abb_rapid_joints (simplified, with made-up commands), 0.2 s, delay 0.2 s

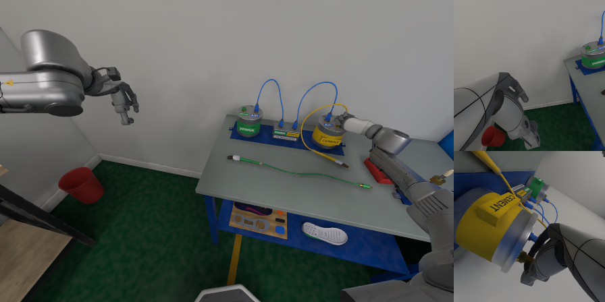R joints 25 57 -22 45 -12 39 -14, 755 -666 166, 93 -34 -13, 34 94 2, 1, tips 18 40 121, 19 66 122, 7 49 68, -11 47 60. L joints 94 78 -88 128 66 -59 82, 625 220 334, 0 -14 -99, -100 0 0, 27, tips 15 -21 122, 17 -81 123, 7 -47 80, -11 -44 71. Torso joints 761. Base. Camera 133 -11 642, 70 -9 -71, -13 -99 0
T_ROB_R: MoveAbsJ [25.1,56.9,-22.1,44.8,-12.1,39.5,-14.1], v10, fine, tool0;
T_ROB_R: g_MoveTo 1.2;
T_ROB_R: Set_thumb [18.0,39.8,121.3];
T_ROB_R: Set_index [18.5,66.0,122.3];
T_ROB_R: Set_middle [7.2,48.5,67.7];
T_ROB_R: Set_ring [-11.5,46.8,60.1];
T_ROB_L: MoveAbsJ [94.0,78.4,-87.8,127.6,66.1,-59.5,82.4], v10, fine, tool0;
T_ROB_L: g_MoveTo 26.8;
T_ROB_L: Set_thumb [14.9,-21.2,121.6];
T_ROB_L: Set_index [16.7,-81.1,123.4];
T_ROB_L: Set_middle [6.9,-47.3,79.9];
T_ROB_L: Set_ring [-10.8,-43.6,71.0];
Set_torso [761.4];
Set_base [0.0,0.0,0.0];

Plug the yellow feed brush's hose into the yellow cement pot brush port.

T_ROB_R: MoveAbsJ [24.5,57.3,-21.6,46.2,-12.4,38.7,-14.0], v30, fine, tool0;
T_ROB_R: g_MoveTo 0.0;
T_ROB_R: Set_thumb [21.6,67.2,106.2];
T_ROB_R: Set_index [24.9,37.6,103.8];
T_ROB_R: Set_middle [7.2,48.6,67.6];
T_ROB_R: Set_ring [-11.5,46.8,60.2];
T_ROB_L: MoveAbsJ [94.1,78.7,-87.8,128.1,66.0,-59.5,82.5], v10, fine, tool0;
T_ROB_L: g_MoveTo 26.6;
T_ROB_L: Set_thumb [15.2,-21.5,121.6];
T_ROB_L: Set_index [16.7,-81.0,123.4];
T_ROB_L: Set_middle [6.9,-47.5,79.4];
T_ROB_L: Set_ring [-10.8,-43.6,71.1];
